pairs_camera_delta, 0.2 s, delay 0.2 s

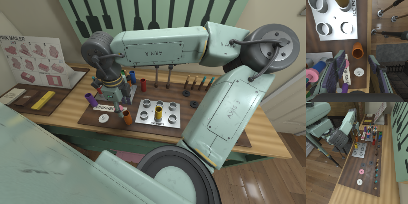R -128 24 447, 0 62 79, -19 77 -61, 58. Base. Head 26 52. Camera 514, 0 -62 -79

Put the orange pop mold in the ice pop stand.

position x=+0 y=+26 z=+31
